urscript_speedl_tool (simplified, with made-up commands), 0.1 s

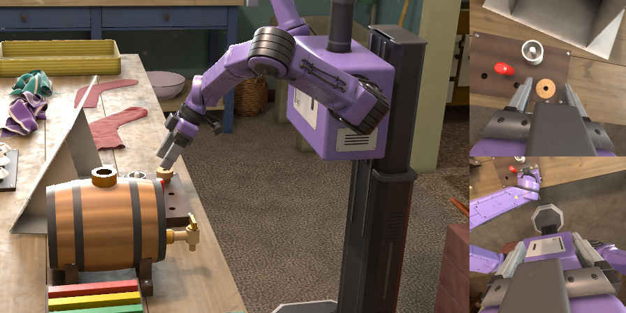R 48 374 1977, 0 100 0, -22 0 97, 94. L -150 781 1877, -48 87 -11, -22 0 98, 62. Camera 874, 2 38 93, 100 -4 0

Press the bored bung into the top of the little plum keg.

right: speedl(in_tool([0.000, 0.000, 0.000, 0.00, 0.00, 0.00]), a=5)
right: rq_move(0)
left: speedl(in_tool([-0.035, 0.001, 0.062, 0.00, 0.00, 0.00]), a=5)
left: rq_move(88)
